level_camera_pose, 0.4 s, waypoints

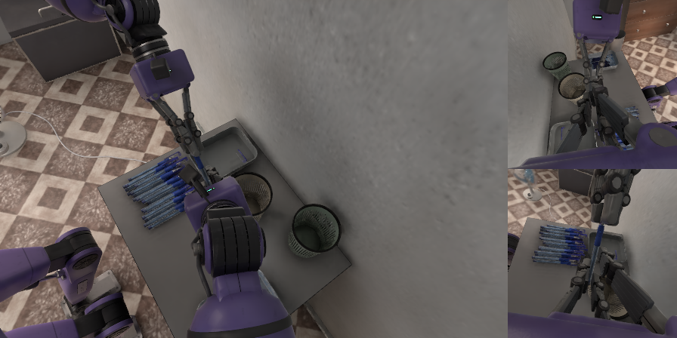R -42 561 252, -19 73 65, 90 -14 42, 9. L -77 501 314, 40 67 -63, -82 -5 -57, 4. Camera 1347, 7 88 47, 100 -8 0
R490640313481573565590486542009 L481625328540567437418495443004

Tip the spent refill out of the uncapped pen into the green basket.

R490640313481573565590486542000 L483626331540566437480439423005
